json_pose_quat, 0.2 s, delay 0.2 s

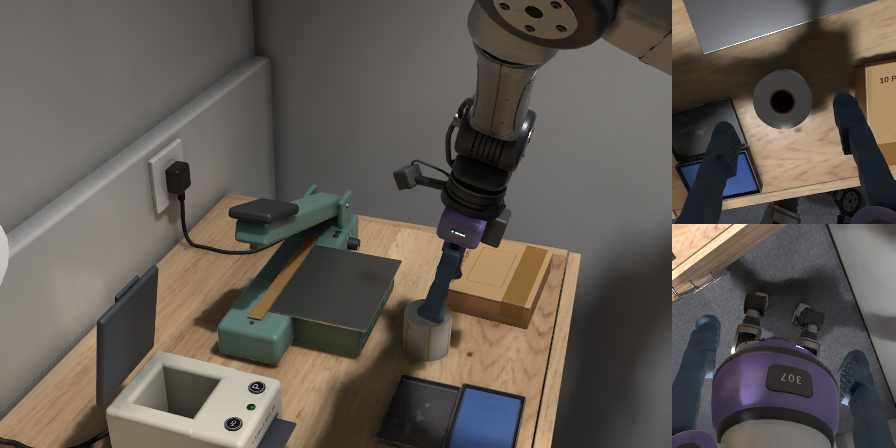R 370 71 409, 0 0 -100, 0 -100 0, 100. L 469 407 93, 15 14 -98, 70 -71 0, 80. Camera -192 868 634, 78 -38 -50, -44 -90 0
{"right": {"position": [0.370, 0.071, 0.409], "rotation": [0.000, 1.000, 0.000, 0.000], "gripper": 0.100}, "left": {"position": [0.469, 0.407, 0.093], "rotation": [0.040, -0.921, -0.376, -0.095], "gripper": 0.080}}

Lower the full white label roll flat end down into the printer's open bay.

{"left": {"position": [0.472, 0.410, 0.089], "rotation": [0.039, -0.921, -0.375, -0.096]}}
